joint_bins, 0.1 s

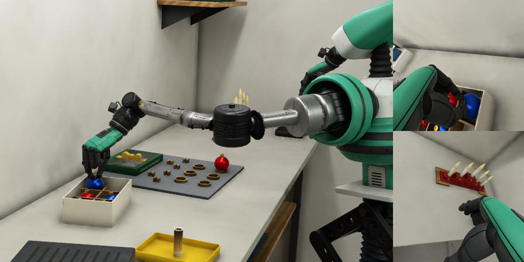R joints -3 124 25 124 95 -55 54, 471 -239 236, 0 0 -100, 100 0 0, 96, tips 15 -12 123, 21 106 124, 4 106 125, -13 107 122, -28 104 102. L joints 72 78 -63 72 46 -81 79, 487 679 88, 2 4 -100, -12 -99 -4, 1, tips 15 -35 124, 16 -57 125, 7 -44 65, -10 -42 59, -21 -41 53. Torso joints 235. Base. Camera -927 1533 609, 74 -64 -23, -65 -76 4

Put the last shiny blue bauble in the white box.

128 128 128 128 128 128 128 255 128 128 128 128 128 128 128 128 128 128 128 128 128 128 128 126 128 127 128 128 130 129 0 128 128 128 128 128 128 128 128 128 128 128 128 128 128 128 128 128 128 128
